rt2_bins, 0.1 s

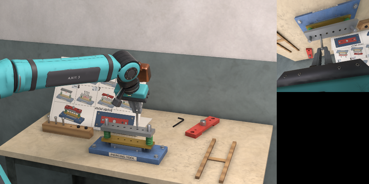R 480 -186 183, 49 3 -87, -6 100 0, 10. Camera -814 -769 776, 86 38 -35, 40 -92 -1

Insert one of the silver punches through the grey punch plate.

0 128 128 124 128 128 128 255
